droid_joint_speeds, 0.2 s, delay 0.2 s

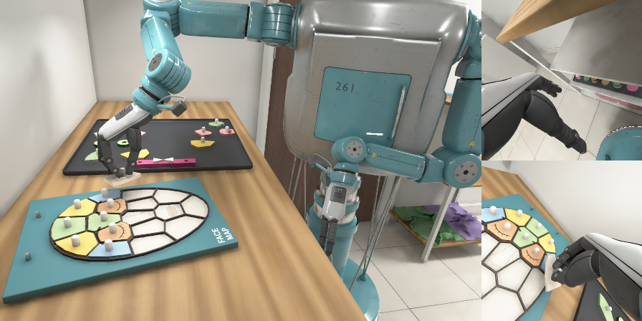R joints 110 74 -121 113 46 -73 101, 485 -453 876, 0 0 -100, 65 -76 0, 3, tips 14 37 125, 23 56 125, 6 56 126. L joints 13 9 -72 109 -22 -92 70, 268 -21 681, -13 0 -99, -99 0 13, 96, tips 15 12 123, 21 -106 124, 4 -106 125. Torso joints 264. Base. Camera 975 -53 1181, -87 -26 -42, -31 95 6

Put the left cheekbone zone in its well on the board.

[-0.10, -0.93, 0.06, -0.69, 0.45, -0.26, 0.52, 1.00, 0.000, 0.000, 0.000, 0.000, 0.000, 0.000, 0.000, 0.000, 0.000, 0.00, 0.00, 0.00, -0.02, 0.00, 0.02, 0.01, 0.00, 0.000, 0.000, 0.000, 0.000, 0.000, 0.000, 0.000, 0.000, 0.000, 0.006, 0.000, 0.000, 0.00]
